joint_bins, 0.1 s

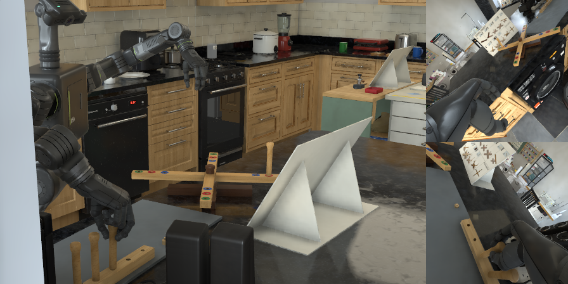R joints 63 91 -58 57 114 -67 -47, 370 -704 114, 0 0 -100, 99 16 0, 8, tips 16 35 124, 24 56 125, 6 59 125, -10 40 63, -21 39 57. L joints 109 82 -81 96 113 -83 -26, 405 401 251, 0 -1 -100, -71 71 -1, 49, tips 15 -15 124, 24 -79 125, 7 -79 126, -10 -40 66, -21 -39 59. Torso joints 340. Camera 685 -1854 625, -9 96 -25, 100 9 1

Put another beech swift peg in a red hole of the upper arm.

132 129 134 134 120 121 136 0 128 126 129 128 130 128 128 129 129 128 128 128 128 129 127 128 128 128 128 128 128 128 132 128 128 128 128 128 128 128 128 128 128 128 128 128 128 128 128
